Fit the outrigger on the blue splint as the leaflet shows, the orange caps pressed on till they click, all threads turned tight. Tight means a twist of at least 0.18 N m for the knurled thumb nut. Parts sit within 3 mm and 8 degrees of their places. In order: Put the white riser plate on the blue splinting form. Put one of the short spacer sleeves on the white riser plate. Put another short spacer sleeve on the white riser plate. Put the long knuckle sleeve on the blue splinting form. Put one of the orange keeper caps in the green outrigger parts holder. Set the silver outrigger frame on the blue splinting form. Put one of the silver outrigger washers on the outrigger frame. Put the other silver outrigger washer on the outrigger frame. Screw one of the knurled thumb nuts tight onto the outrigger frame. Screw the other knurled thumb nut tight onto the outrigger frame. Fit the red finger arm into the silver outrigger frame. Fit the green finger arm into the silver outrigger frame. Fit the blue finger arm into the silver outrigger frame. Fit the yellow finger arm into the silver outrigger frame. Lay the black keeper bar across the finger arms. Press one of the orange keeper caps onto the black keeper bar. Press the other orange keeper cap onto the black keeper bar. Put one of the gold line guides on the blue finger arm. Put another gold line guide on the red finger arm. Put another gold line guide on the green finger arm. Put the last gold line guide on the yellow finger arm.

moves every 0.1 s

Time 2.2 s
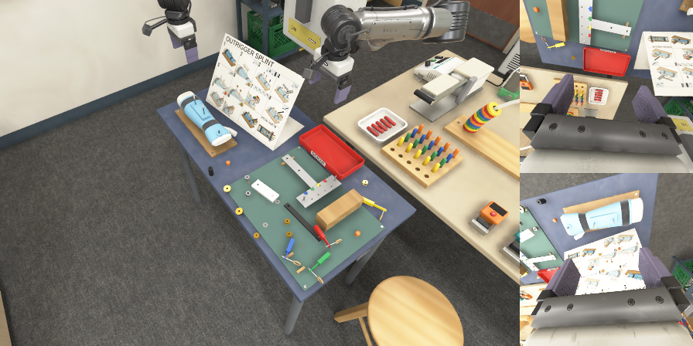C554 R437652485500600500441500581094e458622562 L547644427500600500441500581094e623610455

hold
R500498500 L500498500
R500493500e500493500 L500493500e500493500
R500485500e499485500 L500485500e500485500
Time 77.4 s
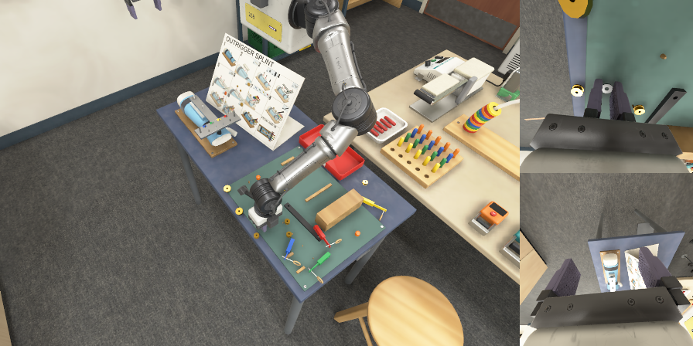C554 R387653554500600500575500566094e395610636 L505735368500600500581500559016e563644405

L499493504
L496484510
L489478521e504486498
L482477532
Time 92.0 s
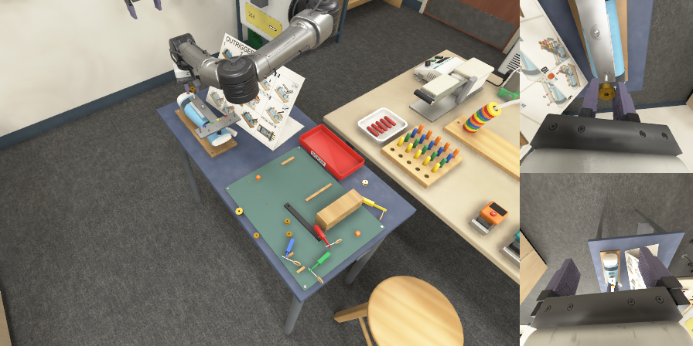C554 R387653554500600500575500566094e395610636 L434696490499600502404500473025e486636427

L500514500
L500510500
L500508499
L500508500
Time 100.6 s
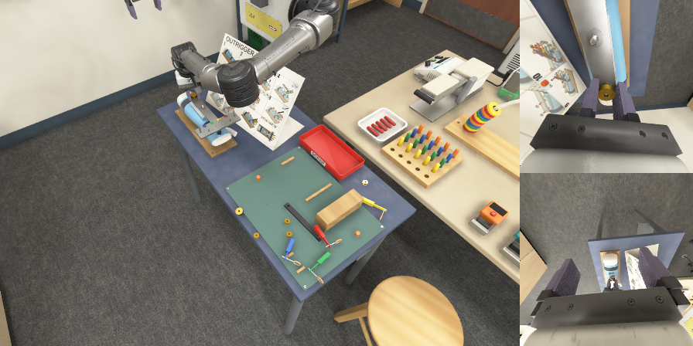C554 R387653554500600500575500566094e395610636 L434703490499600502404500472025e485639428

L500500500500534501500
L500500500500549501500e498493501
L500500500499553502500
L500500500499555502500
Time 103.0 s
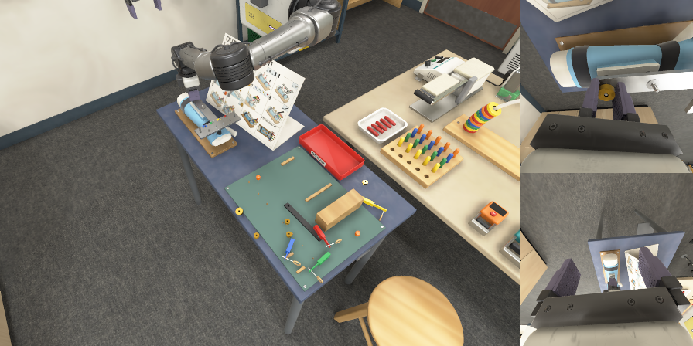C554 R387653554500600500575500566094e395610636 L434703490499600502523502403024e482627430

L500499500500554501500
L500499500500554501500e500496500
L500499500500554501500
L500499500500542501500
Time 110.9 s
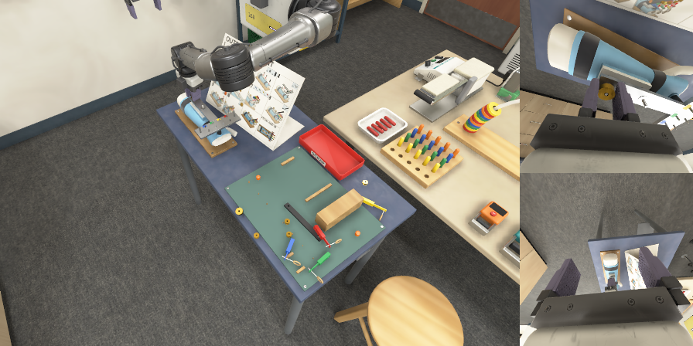C554 R387653554500600500575500566094e395610636 L434703490500600502568502426025e482628430

L500500500500554501500
L500500500500554501500
L500500500500555502500e501496499
L500500500500554502500
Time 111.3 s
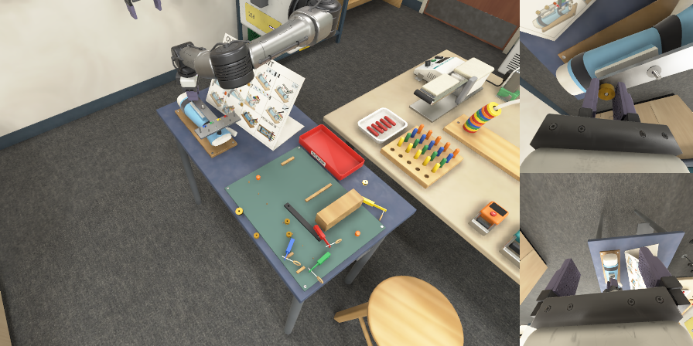C554 R387653554500600500575500566094e395610636 L434703490499600502492502400025e482626430

L501500500500554501500
L501500500500554501500e500496500
L500500500500543501500
L500500500500520501500
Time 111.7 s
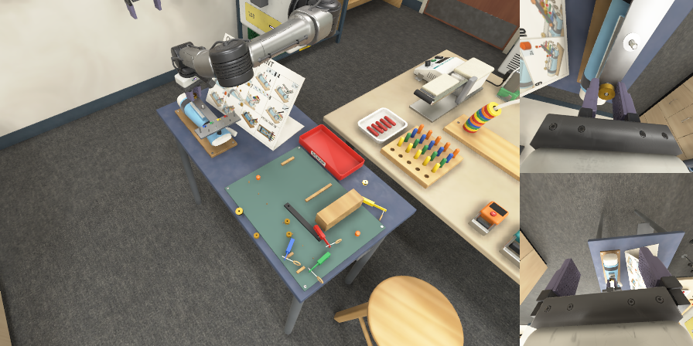C554 R387653554500600500575500566094e395609636 L434703490499600503431502428025e482625430

L500500500500505500500
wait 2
L500500500500500500510
L500500500500500500507
hold
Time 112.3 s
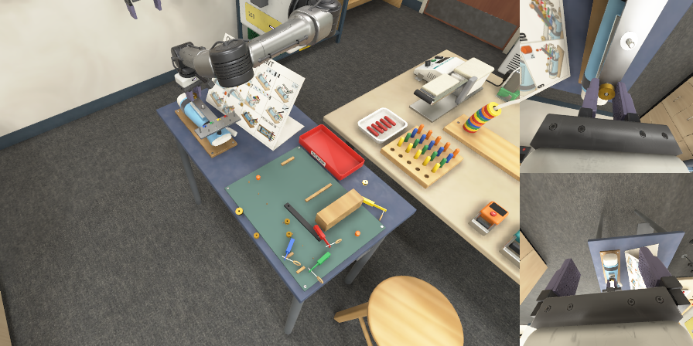C554 R387653554500600500575500566094e395609636 L434703490499600503430501429025e482625430

hold
hold
hold
L500500500500487500500
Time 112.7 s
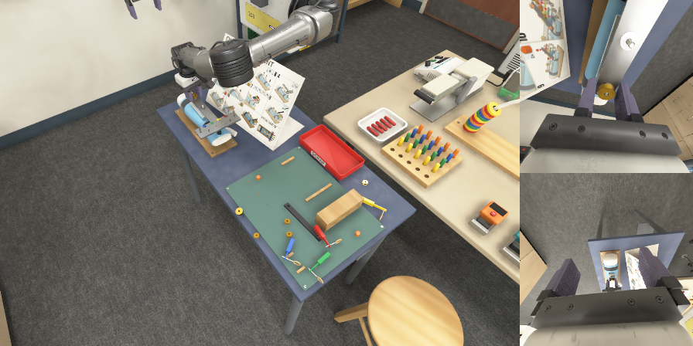C554 R387653554500600500575500566094e395609636 L434703490499600503432501427032e482625430

L500500500500466499500
L501500500500451499500e500500500
L500500500500446499500
L500500500500446499500
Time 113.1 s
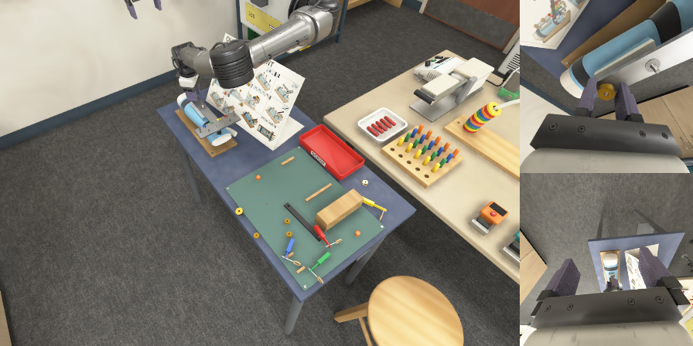C554 R387653554500600500575500566094e395609636 L434703490499600502497502400032e482626430

L500500500500446499500e501503499
L501500500501446499500
L500500500501446499500e501502499
L500500500500445498500
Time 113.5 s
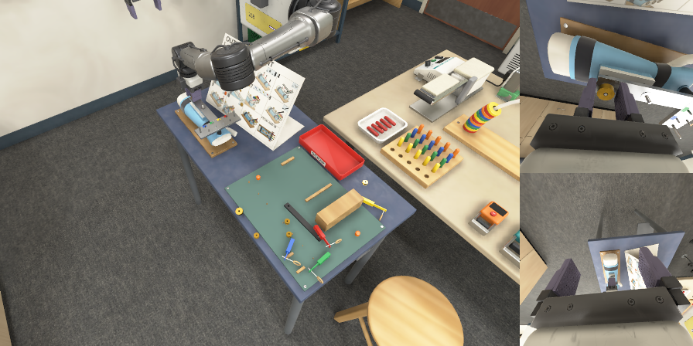C554 R387653554500600500575500566094e395610636 L434703490499600502572502430032e482627429

L500500500500446498500
L500500501500446499500e500503500
L500500500500445499500
L500500500500446499500
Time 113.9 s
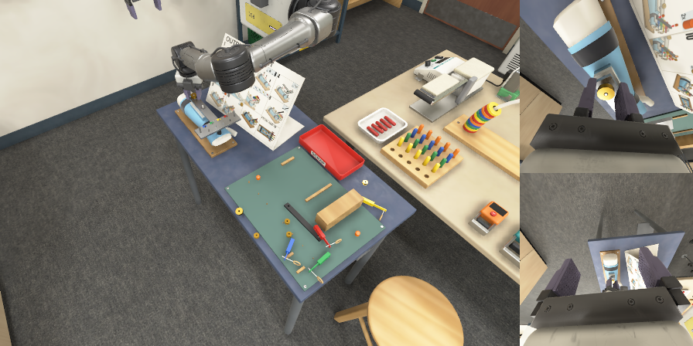C554 R387653554500600500575500566094e395610636 L434703490499600502600500505032e483629429

L500500499501446499500e502503498
L500500500501446499500
L500500500500446499500
L500501500500446499500e501503499
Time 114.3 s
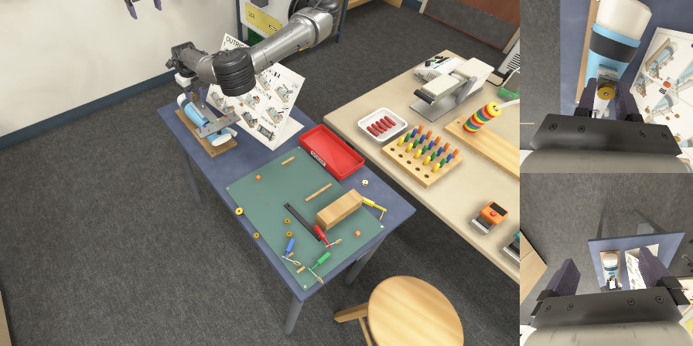C554 R387653554500600500575500566094e395610636 L434703490499600502564499576032e483631429

L500500500500446499500
L500500500501446499500
L500500500501445499500e502504498
L500500500500445499500
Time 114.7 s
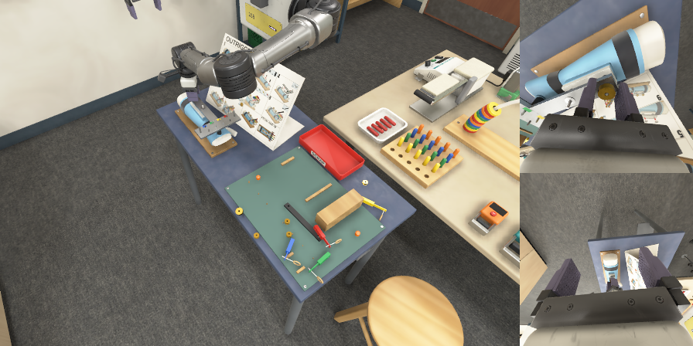C554 R387653554500600500575500566094e395610636 L434703490499600502487498599032e484633428

L500499500500446499500
L500500500501446499500
L500501500501446499500e501506500
L500500500501446499500
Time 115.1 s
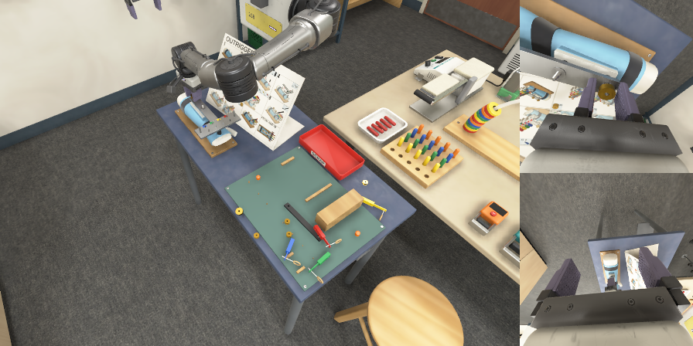C554 R387653554500600500575500566094e395610636 L434703490499600502419498559032e484635428

L500500500500446499500
L500501500500446498500e501506500
L500500501501446499500
L500500500501458499500
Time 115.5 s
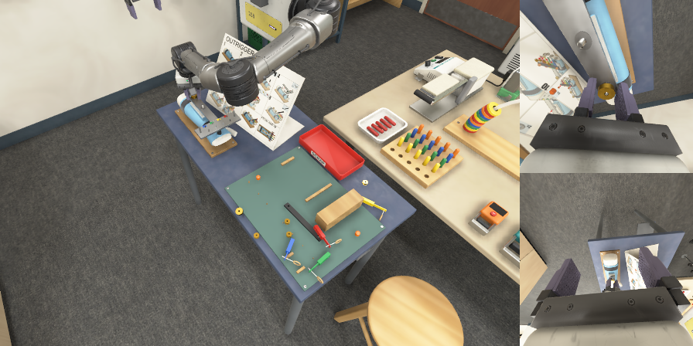C554 R387653554500600500575500566094e395609636 L434703491499600502401500483032e485638428

L501500500500479499500
L500500500
hold
hold
hold
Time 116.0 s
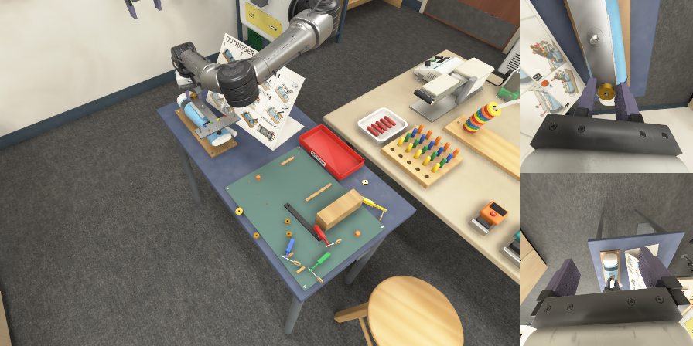C554 R387653554500600500575500566094e395609636 L434703490500600502404500473032e485640428

hold
hold
L500501500
hold
hold
hold
L500500500500500500468
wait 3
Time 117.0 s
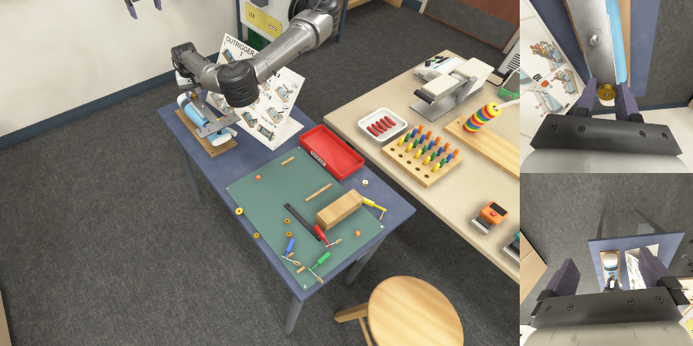C554 R387653554500600500575500566094e395609636 L434703490500600502404500473032e485640428

hold
hold
hold
hold
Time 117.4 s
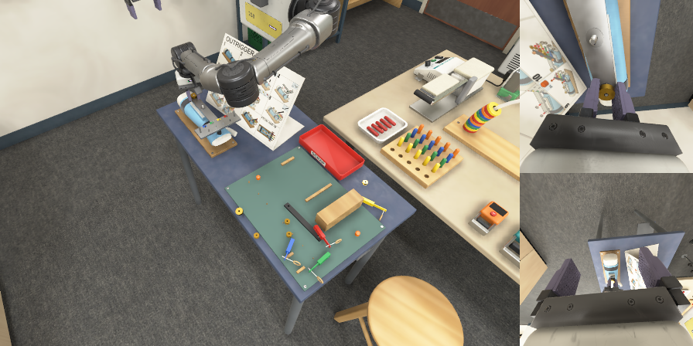C554 R387653554500600500575500566094e395609636 L434703490500600502404500473023e485640428

L501500500500512501500e499495500
L501500500500534501500
L501500500500549501500
L501500500500554502500e499493500
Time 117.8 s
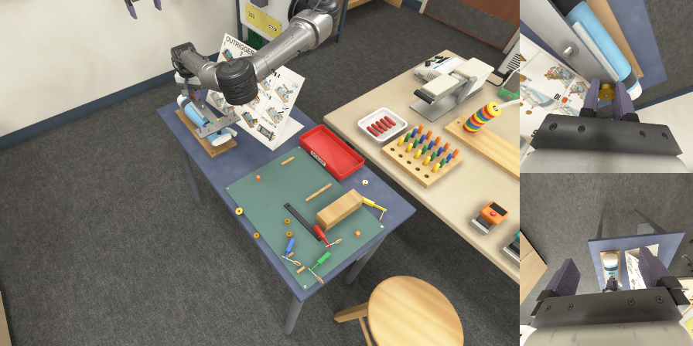C554 R387653554500600500575500566094e395610636 L434703490500600503403499526023e485638428

L501500500500554502500
L500500500499555502500
L500500500499555502500e498492501
L500500500500554502500
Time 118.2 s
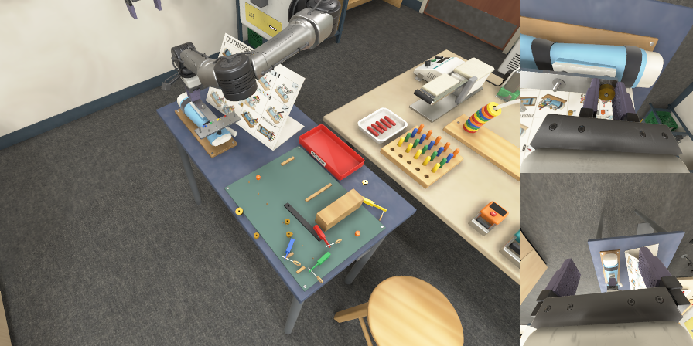C554 R387653554500600500575500566094e395610636 L434703490500600502453498588023e484635428

L501500500500554501500
L501500500500555501500e500493499
L500500500500554502500
L500500500500554502500
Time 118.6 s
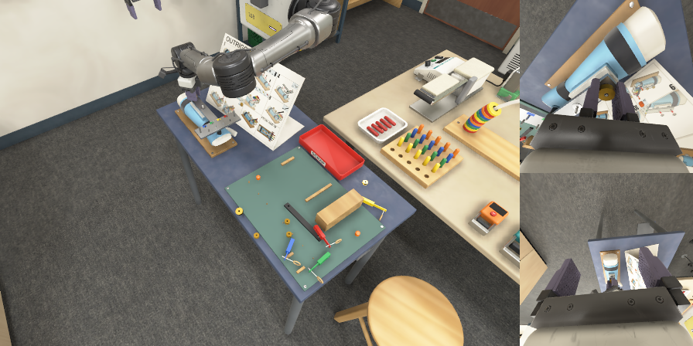C554 R387653554500600500575500566094e395610636 L434703490499600502533498594023e483632429

L500500500500554501500e498494502
L500500500500554501500
L500500500500555502500
L501500500500555502500
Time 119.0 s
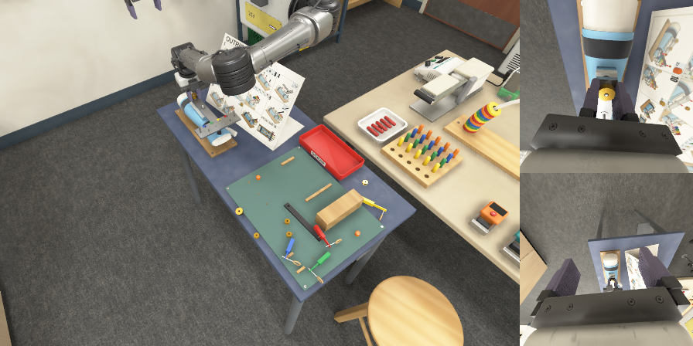C554 R387653554500600500575500566094e395609636 L434703490500600503592499540023e483631429

L501500500499554502500e499492500
L501500500499554502500
L501500500499555502500
L501499500500555502500
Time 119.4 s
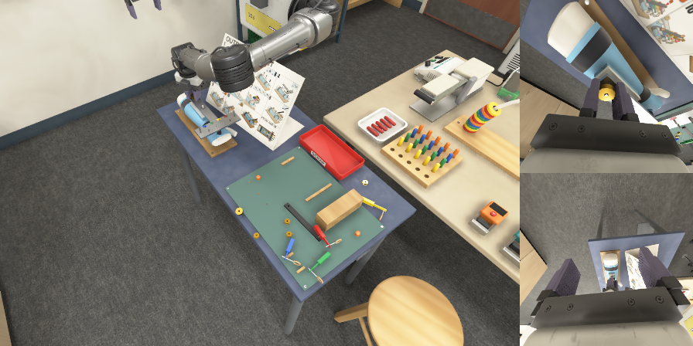C554 R387653554500600500575500566094e395610636 L434703490500600502592501460023e482629430

L501499500500554502500e499495501
L501499500500554502500
L501500500500554502500
L501500500500554501500e500496500
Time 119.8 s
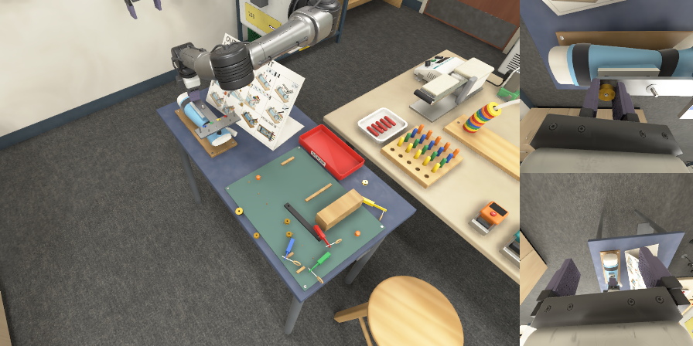C554 R387653554500600500575500566094e395609636 L434703490499600502533502406023e482627430

L501500500500555501500
L501500500500555502500
L501500500500554502500e501496499
L501500500500554501500
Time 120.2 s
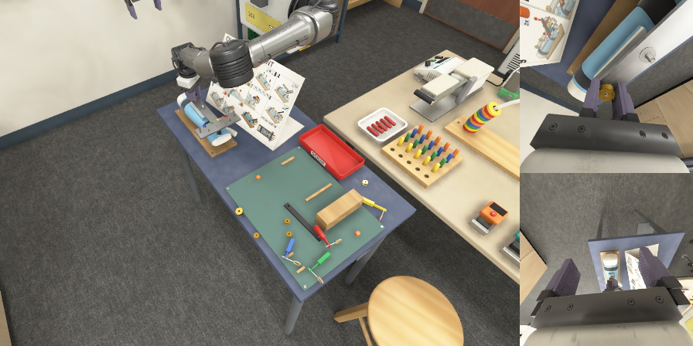C554 R387653554500600500575500566094e395610636 L434703490499600502453502412023e482626430

L501500500500542501500
L501499500500520501500
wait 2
L501499500500500500510
L501499500500500500509
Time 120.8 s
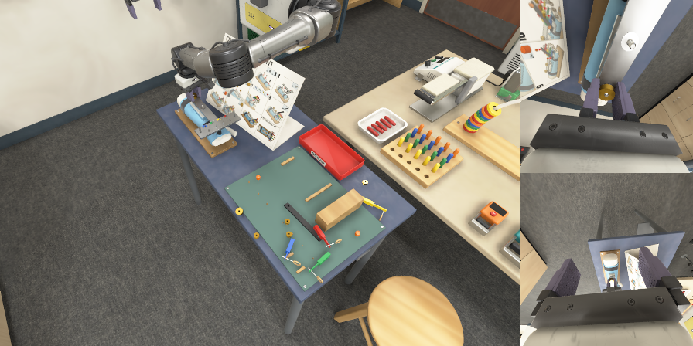C554 R387653554500600500575500566094e395610636 L434703490499600503430502428023e482626430

hold
hold
hold
hold
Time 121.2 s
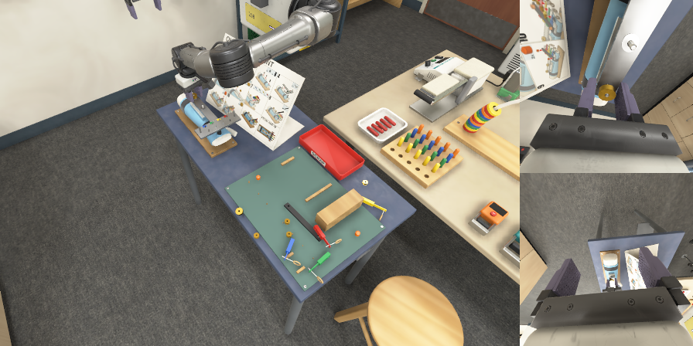C554 R387653554500600500575500566094e395610636 L435703490500600503431502428032e482626430

L499500500500496500500
L499500500500477500500
L500500500500457499500e500500500
L500500500500448499500
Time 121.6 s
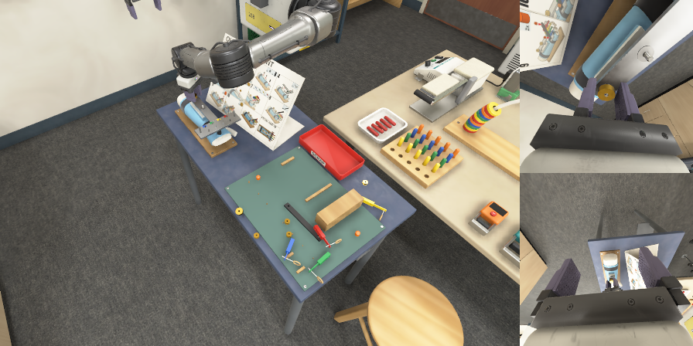C554 R387653554500600500575500566094e395610636 L434703490499600502468502405032e482626430

L500500500500446499500
L500500500500445499500e500502500
L500500500500446499500
L500500500501446499500
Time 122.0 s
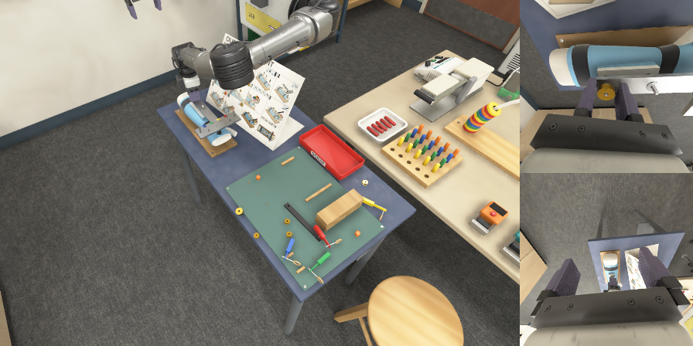C554 R387653554500600500575500566094e395610636 L434703490499600502547502412032e482627430

L500501500501445499500e501502499
L501501500500445498500
L500500500500446499500
L500500500500446499500e501504499
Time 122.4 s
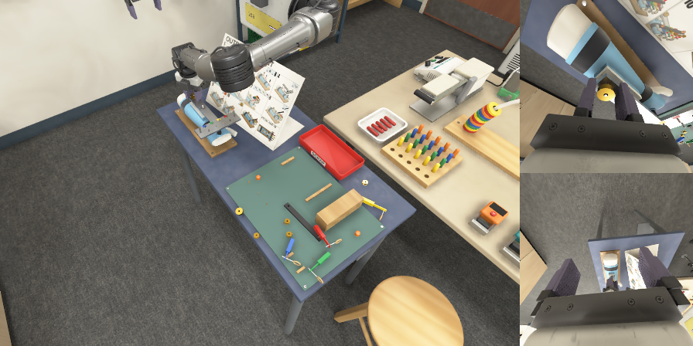C554 R387653554500600500575500566094e395610636 L434703490499600502597501475032e482629429

L500500500501446499500
L500500500501446499500e501503499
L500500500500445499500
L500500500500446498500
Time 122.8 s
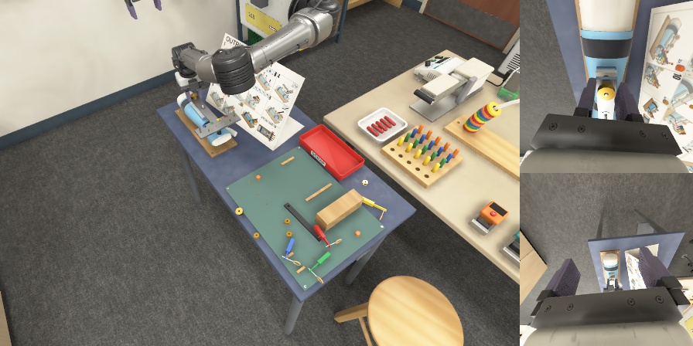C554 R387653554500600500575500566094e395610636 L434703490499600502584500554032e483630429

L500500500501446498500e502504498
L500500500501446499500
L500499500500446499500
L500500500500445499500e501503499
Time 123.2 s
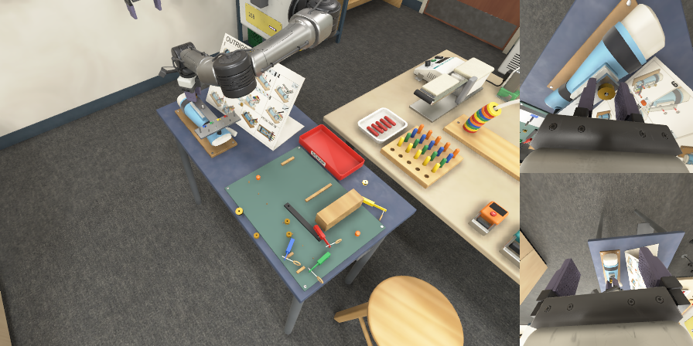C554 R387653554500600500575500566094e395610636 L434703490500600502518498598032e483632429

L500501500500445499500
L500500500500446499500
L500500500501446499500
L500500500501446499500e502505499
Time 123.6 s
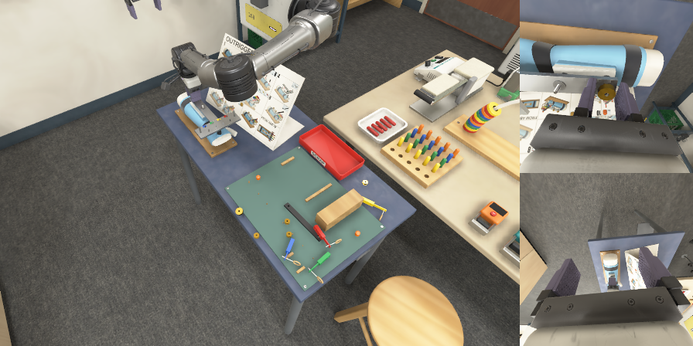C554 R387653554500600500575500566094e395610636 L434703490499600502440498580032e484635428

L500500500500446499500
L500500500500446499500
L500501501501446499500e501507500
L500500500501446499500
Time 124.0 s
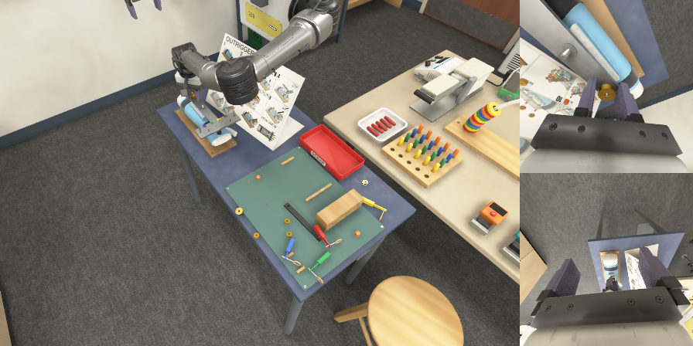C554 R387653554500600500575500566094e395609636 L434703490499600502401499510032e485637428

L500500500500450499500
L500500500500468499500e500502500
hold
hold
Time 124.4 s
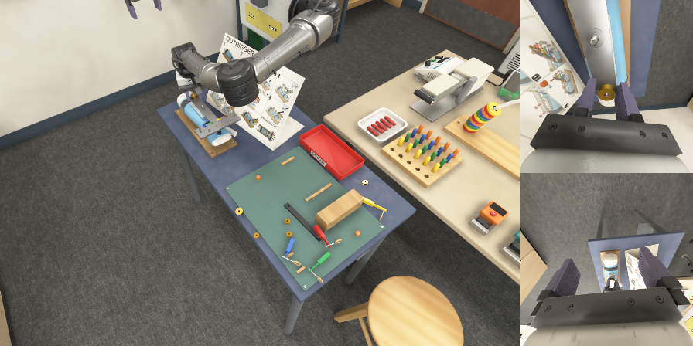C554 R387653554500600500575500566094e395610636 L434703490499600502404500472032e485639428

L500499500500500500500
hold
L500500500
L500500500500500500468
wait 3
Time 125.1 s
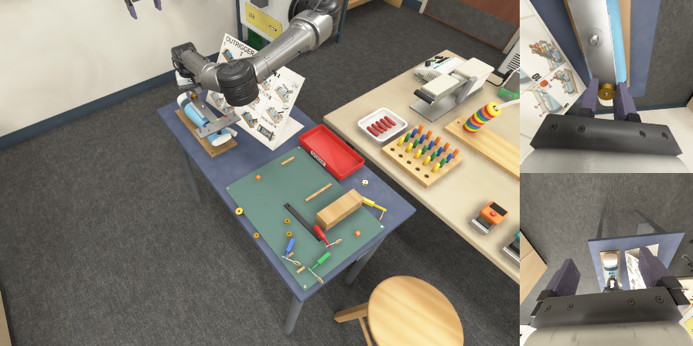C554 R387653554500600500575500566094e395610636 L434703490499600502404500472025e485639428

hold
hold
L501500500500504500500
L501500500500522500500
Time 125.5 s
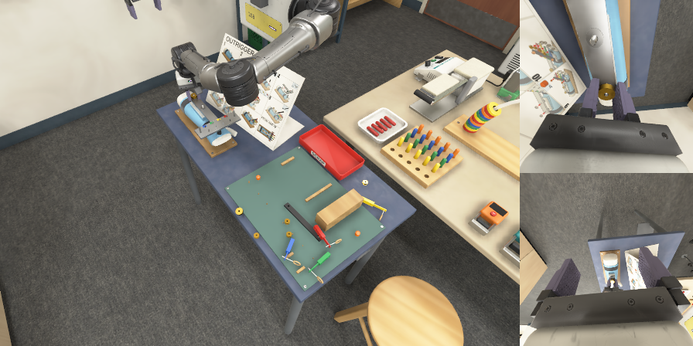C554 R387653554500600500575500566094e395610636 L434703490499600502403500474025e485639428

L501500500500540501500
L501500500500548501500e498493501
L501500500500550501500
L501500500500551502500
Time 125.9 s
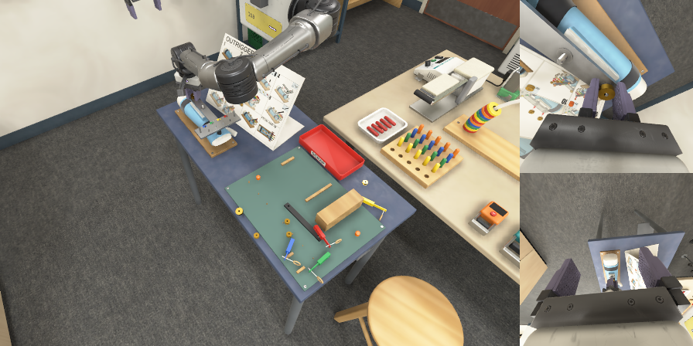C554 R387653554500600500575500566094e395610636 L434703490500600503408499539025e484637428

L501500500499551502500e498492501
L501500500499550502500
L501500500500550501500
L501500500500551501500
